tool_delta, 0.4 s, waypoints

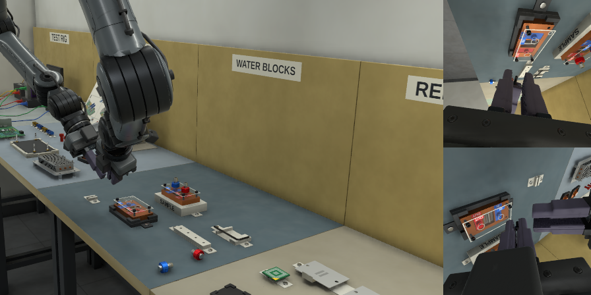R -251 385 1178, -18 73 66, -66 -59 46, 7. L -281 383 1215, 58 73 -36, 72 -26 64, 18. Base. Camera 505, 1 25 97, 100 -3 0

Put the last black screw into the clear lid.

R480503518516518436493 L553508454504527443500 B500500500
